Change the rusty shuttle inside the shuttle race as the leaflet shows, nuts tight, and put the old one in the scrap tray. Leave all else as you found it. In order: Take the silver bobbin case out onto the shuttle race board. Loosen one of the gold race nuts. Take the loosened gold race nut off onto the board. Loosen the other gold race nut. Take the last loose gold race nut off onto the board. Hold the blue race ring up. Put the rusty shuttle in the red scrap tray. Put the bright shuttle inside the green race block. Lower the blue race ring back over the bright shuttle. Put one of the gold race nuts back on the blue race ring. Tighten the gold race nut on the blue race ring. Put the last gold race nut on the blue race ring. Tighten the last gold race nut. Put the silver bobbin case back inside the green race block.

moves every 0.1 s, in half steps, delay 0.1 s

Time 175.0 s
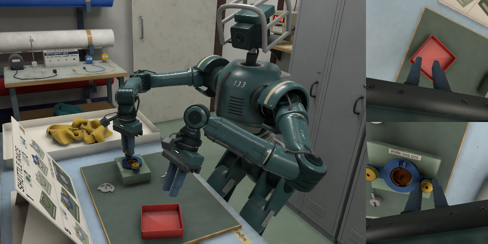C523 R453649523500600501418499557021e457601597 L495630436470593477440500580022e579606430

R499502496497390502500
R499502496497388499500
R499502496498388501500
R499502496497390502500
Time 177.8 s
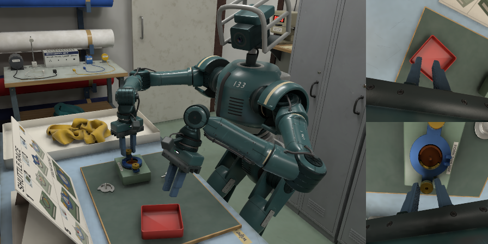C523 R453649522500600500420500440030e457599598 L495630436470593477440500580022e579607430

R499500498501610497500
R500500500502610499500
R500500500502608499500
R500500500500608500500
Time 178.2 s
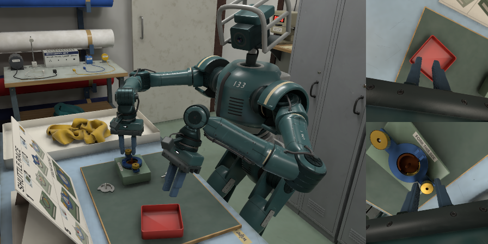C523 R453649522500600500402500520030e457600597 L495630436470593477440500580022e579607430

R500500500500610500500
R500500500502610499500
R500500500501610497500
R500500500501610497500
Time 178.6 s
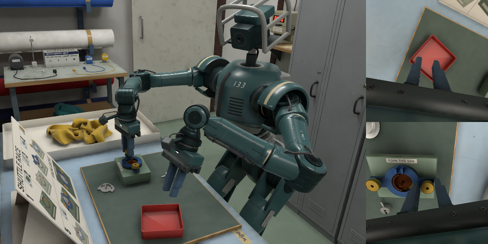C523 R453649522500600500449500586030e457601597 L495630436470593477440500580022e579607430

R500500500502610499500
R500500500502610499500
R500500500500610500500
R498500501500610500500
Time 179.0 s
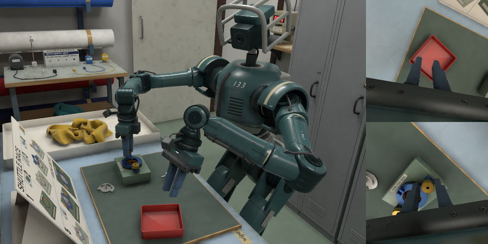C523 R453649522500600500530500595030e457602597 L495630436470593477440500580022e579607430

R500500500501608497500
R500500500501602497500
R500500500502568499500
R500500500500532500482
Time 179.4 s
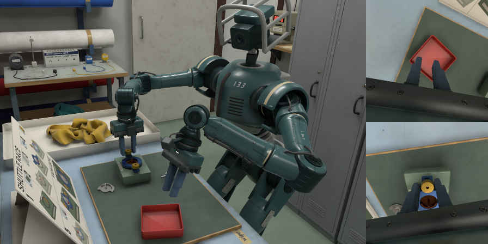C523 R453649522500600500588500548030e457603597 L495630436470593477440500580022e579607430

R500500500500512500500
hold
hold
R499500498498454501500
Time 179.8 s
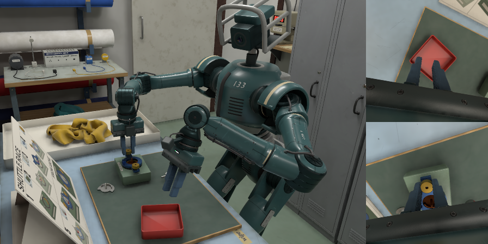C523 R453649522500600500592500540022e457603597 L495630436470593477440500580022e579607430

R499500498498408501500
R499500498499392503500
R499500498499392503500
R499500498498392501500
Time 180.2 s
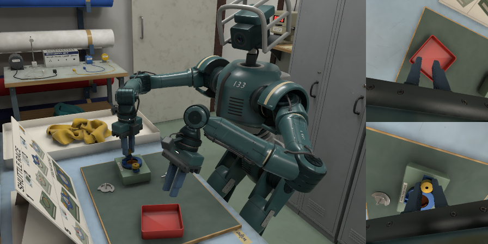C523 R453649523500600500549499587021e457602597 L495630436470593477440500580022e579607430

R499500498497392502500
R499500498497390502500
R498500497497392502500
R498500497497392502500
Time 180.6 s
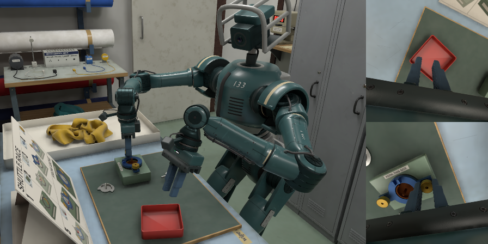C523 R453649523500600501469499595021e457601597 L495630436470593477440500580022e579607430

R498500497497392502500
R498500497497390502500
R499500496497390502500
R499500496497390502500
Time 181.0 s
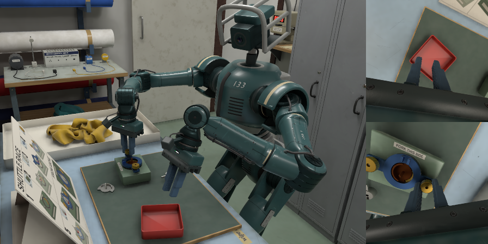C523 R453649523500600501409500543021e457600597 L495630436470593477440500580022e579607430

R499500496496392501500
R499500496497392499500
R499500496498390501500
R499500496497390502500
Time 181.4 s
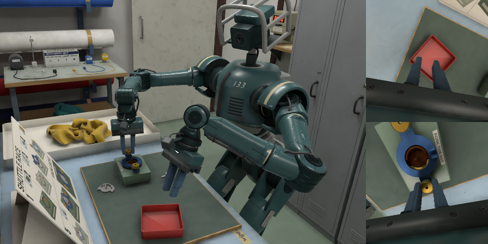C523 R453649523500600501407501463021e457600597 L495630436470593477440500580022e579607430

R502500496497390502500
R502500496498392501500
R501500497498392501500
R501500497498390501500
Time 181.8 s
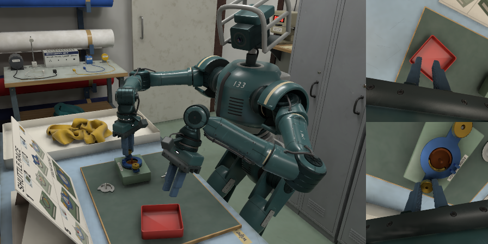C523 R453649523500600501464501407021e457599597 L495630436470593477440500580022e579607430

R501500497498392501500
R502500499498392501500
R502500499498398501500
R502500499500432500500
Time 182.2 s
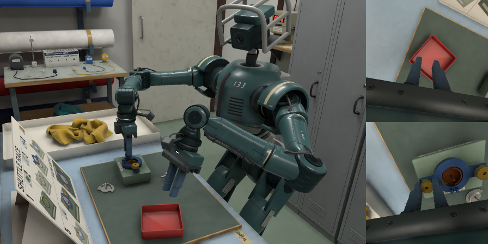C523 R453649523500600500545500411021e457598598 L495630436470593477440500580022e579607430

R502500499500468500500
R502498499500488500500
R502496499
hold
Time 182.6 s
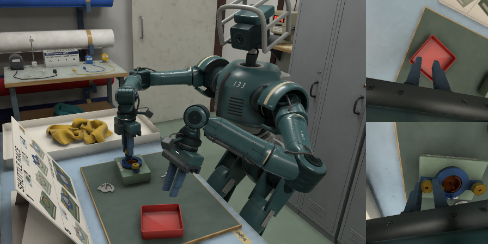C523 R453648523500600500565500424021e457598598 L495630436470593477440500580022e579607430

hold
R502498499
hold
R502496499
R500482500
R496468498500504500500
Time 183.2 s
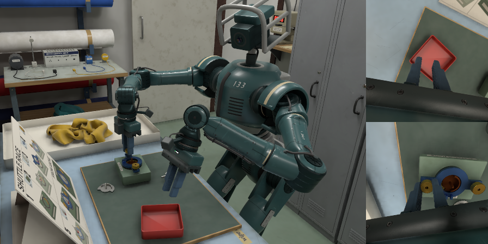C523 R453647522500600500564500424021e457598597 L495630436470593477440500580022e579607430

R480464492500522500500
R461470485502544499500
R447482478501566497500
R439494473500582500500
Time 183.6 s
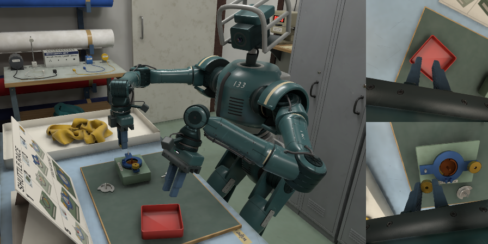C523 R447640520501600500545500410021e457594595 L495630436470593477440500580022e579607430

R437504474500586500500
R441512477500588500500
R448530479500588500500
R457548483500588500500
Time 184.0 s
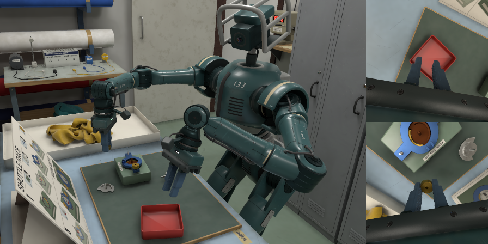C523 R434642515501600500480500402021e459594586 L495630436470593477440500580022e579607430

R471558488500588500500
R483562492500584500500
R491556497500560500500
R496544498500534500500
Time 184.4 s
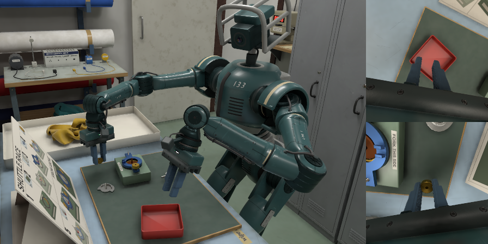C523 R428654513500600500426500433021e461599581 L495630436470593477440500580022e579607430

R499522498500516500500
R500508500
hold
hold
R500506500
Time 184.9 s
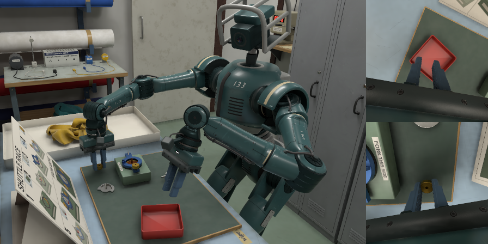C523 R428659513500600500419500442021e461602580 L495630436470593477440500580022e579607430

R500514500
R500518500
R500516500500500500515
hold
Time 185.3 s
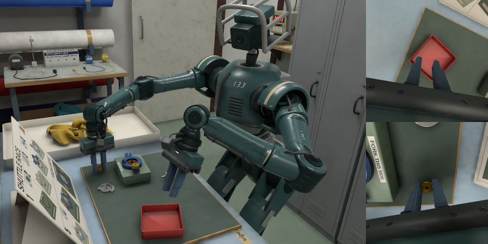C523 R428661513500600500419500441021e461603580 L495630436470593477440500580022e579607430

hold
hold
hold
hold
R500482500
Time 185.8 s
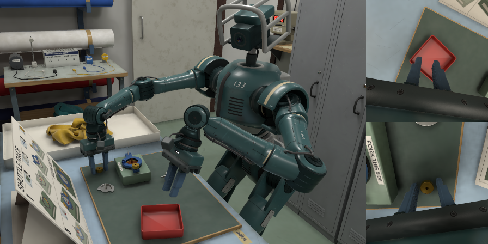C523 R428662513500600500419500441036e462604580 L495630436470593477440500580022e579607430

R501462502500508500500
R503448501500536500500
R504444499502568499500
R511448495502586499500
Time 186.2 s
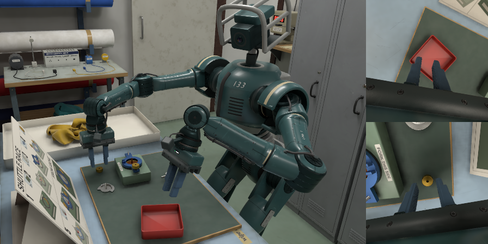C523 R428654513500600500409500458036e461600581 L495630436470593477440500580022e579607430

R517454493502592499500
R523462492502594499500
R528468488502594499500
R536476486501594497500
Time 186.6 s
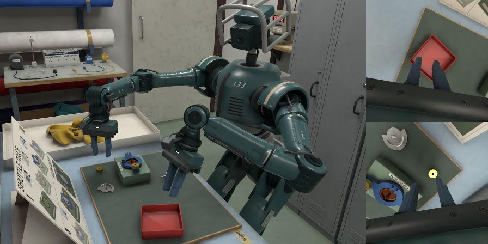C523 R432644511500600500404500527036e461596580 L495630436470593477440500580022e579607430

R542486484501594497500
R542494484502594499500
R544498483502594499500
R545500485502594499500
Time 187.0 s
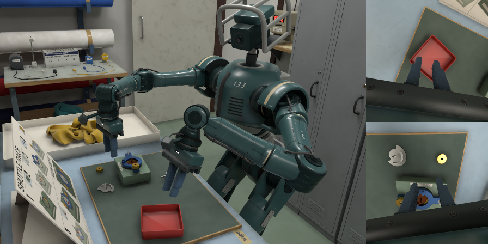C523 R441641507500600500445500583036e461595579 L495630436470593477440500580022e579607430

R545500485502596499500
R544500483501596497500
R544500483501594497500
R544500483502594499500
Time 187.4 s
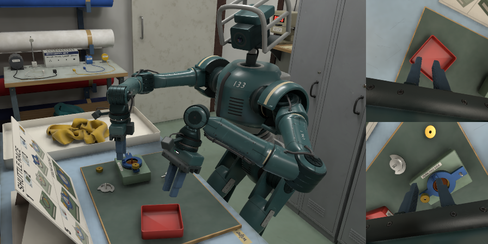C523 R451641503500600500514500599036e462596577 L495630436470593477440500580022e579607430

R546502482502590499500
R544504483500570500500
R539504486500544500500
R523502492499522498500
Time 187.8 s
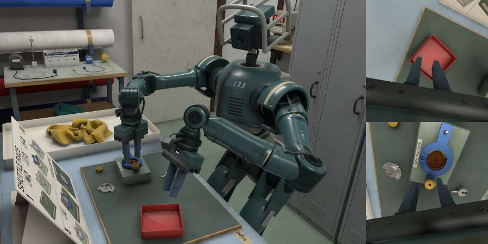C523 R461642499499600500566500575036e463597574 L495630436470593477440500580022e579607430

hold
hold
R498518501
R497532499
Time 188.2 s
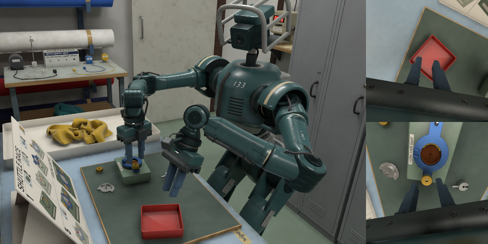C523 R463642498500600499571500571036e464597573 L495630436470593477440500580022e579607430

R497534499
R500524500
R500512500
hold
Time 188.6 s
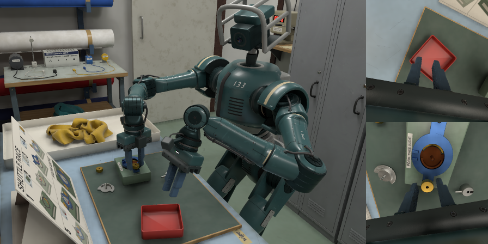C523 R462649498500600500571500571036e464600574 L495630436470593477440500580022e579607430

hold
R500500500502500499477
hold
R500500500
hold
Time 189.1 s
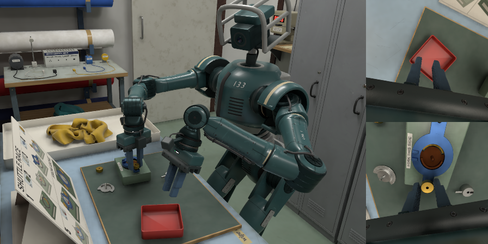C523 R462649499501600500571499571023e464600573 L495630436470593477440500580022e579607430

hold
hold
R497500499498458501500
R499500498498414501500
R499500498497398502500
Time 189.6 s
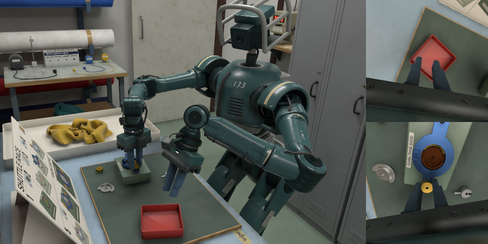C523 R462649499501600500561499579021e464600573 L495630436470593477440500580022e579607430

R499500498497396502500
R500500500497398502500
R500500500497398502500
R500500500497396502500
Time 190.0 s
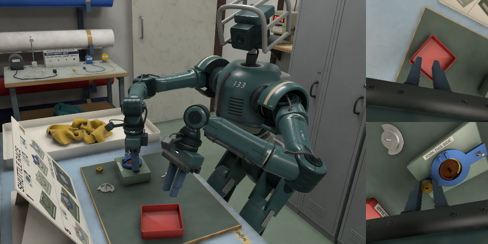C523 R462649499500600501488499599022e464599573 L495630436470593477440500580022e579607430

R500500500497396502500
R500500500498396501500
R498500501498398501500
R498500501498398501500
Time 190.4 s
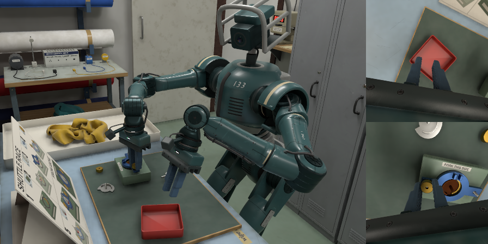C523 R462649498500600501421500561022e464598573 L495630436470593477440500580022e579607430

R498500501498398501500
R498500501498398501500
R498500501498398501500
R498500501498396501500
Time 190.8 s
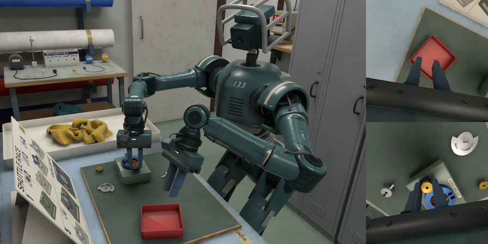C523 R462649498500600500401500487022e464597573 L495630436470593477440500580022e579607430

R498500501498398501500
R498500501498398501500
R498500501498396501500
R498500501498398501500
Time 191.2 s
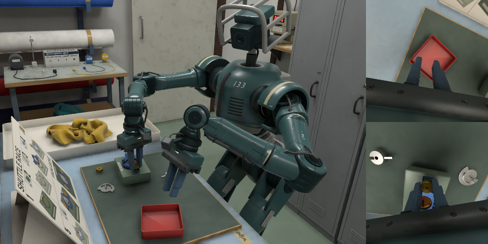C523 R462649498500600500439501421021e464597573 L495630436470593477440500580022e579607430

R498500501497398502500
R497500499497398502500
R497500499498396501500
R497500499498398501500
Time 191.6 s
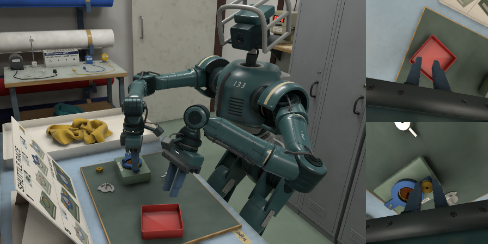C523 R462649499500600501513501401021e464596573 L495630436470593477440500580022e579607430

R497500499497398502500
R497500499497398502500
R497500499497404502500
R499500498498434501500
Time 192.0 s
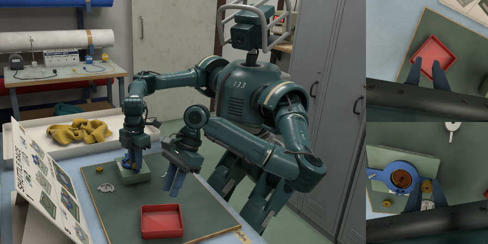C523 R462649499500600501579500439022e464596573 L495630436470593477440500580022e579607430

R499500498498476501510
R499500498500536500509
R500500500501586497500
R500500500501606497500
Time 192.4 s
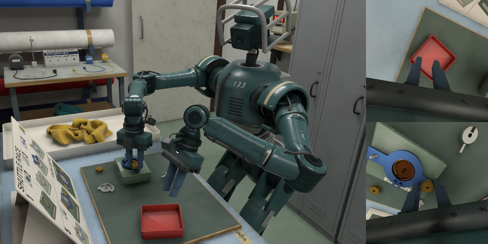C523 R462649499500600500588501453030e464596574 L495630436470593477440500580022e579607430

R500502500500610500500
R500502500502610499500
R500500500502610499500
R500500500502610499500
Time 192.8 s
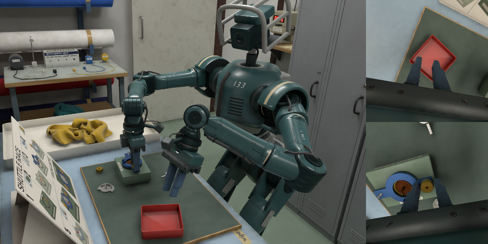C523 R462649499500600500526500403031e464596574 L495630436470593477440500580022e579607430

R502500499502610499500
R500500500502608499500
R500500500500608500500
R500500500500610500500
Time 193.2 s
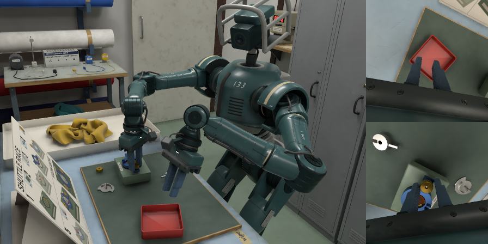C523 R462649498500600501446500416031e464596573 L495630436470593477440500580022e579607430

R500500500502610499500
R500500500502610499500
R500500500500610500500
R500498500500610500500
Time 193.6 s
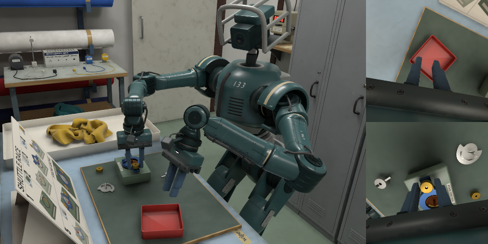C523 R462649498500600500401500484031e464597573 L495630436470593477440500580022e579607430

R500498500501610497500e501510497
R500500500501610497500
R500502500502608499500
R500500500502608499500
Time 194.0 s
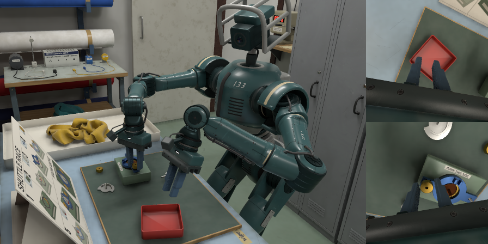C523 R462649498500600500423500563031e464598574 L495630436470593477440500580022e579607430

R500500500502610499500
R498500501502610499500
R500500500502610499500
R500500500502610499500
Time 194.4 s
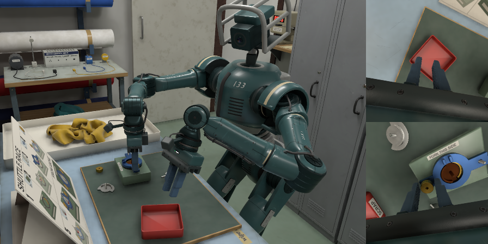C523 R462649499500600500495500600031e464599574 L495630436470593477440500580022e579607430

R500500500502610499500
R500500500502610499500
R500500500502602499500
R500500500500568500500
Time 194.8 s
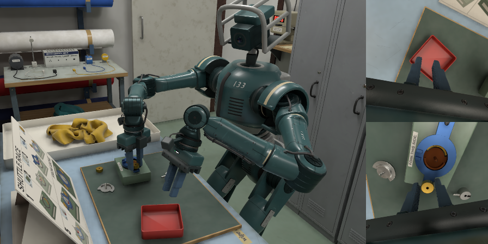C523 R462649499500600500571500571031e464599573 L495630436470593477440500580022e579607430

R500500500500532500482
hold
R500500500500502500500
hold
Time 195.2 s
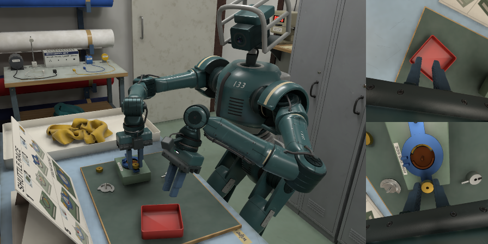C523 R462649499500600500590500544022e464600573 L495630436470593477440500580022e579607430

hold
hold
hold
R499500498498454501500
R499500498498408501500
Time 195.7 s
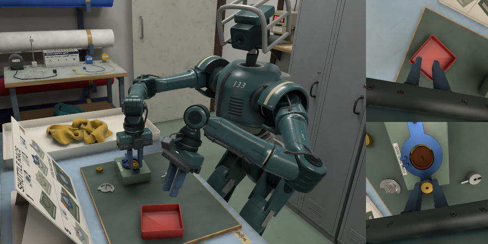C523 R462649499500600500588500547021e464600573 L495630436470593477440500580022e579607430

R499500498498392501500
R499500498498390501500
R499500498497390502500
R500500500497390502500
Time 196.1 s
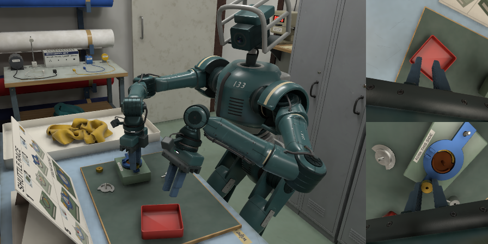C523 R462649499500600501525499597021e464599573 L495630436470593477440500580022e579607430

R500500500497390502500
R500500500497390499500
R500500500497390499500
R500500500497390499500
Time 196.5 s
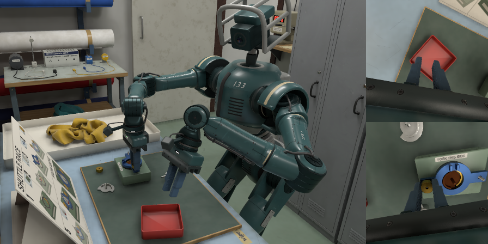C523 R462649498500600501445499583021e464598573 L495630436470593477440500580022e579607430

R500500500497392499500
R500500500496390501500
R498500501496390501500
R498500501498390501500
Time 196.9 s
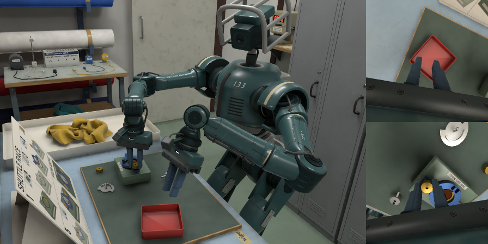C523 R462649498500600500401500515021e464597573 L495630436470593477440500580022e579607430

R498500501498390501500
R498500501498390501500
R498500501498392501500
R498500501499390503500
